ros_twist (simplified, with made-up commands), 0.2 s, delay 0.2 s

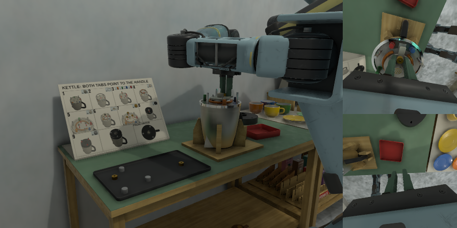R 393 -329 297, -1 0 -100, 1 -100 0, 16. L 447 -29 225, -1 0 -100, -98 18 1, 21. Base. Camera -159 874 395, 69 -68 -23, -70 -71 0

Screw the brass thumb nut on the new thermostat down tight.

right_twist: {linear: {x: 0.000, y: 0.000, z: 0.000}, angular: {x: 0.00, y: 0.00, z: 0.00}}
right_gripper: {position: 0.016}
left_twist: {linear: {x: 0.001, y: 0.001, z: 0.000}, angular: {x: 0.00, y: -0.01, z: 0.84}}
left_gripper: {position: 0.021}
cmd_vel: {linear: {x: 0.000, y: 0.000}, angular: {z: 0.00}}
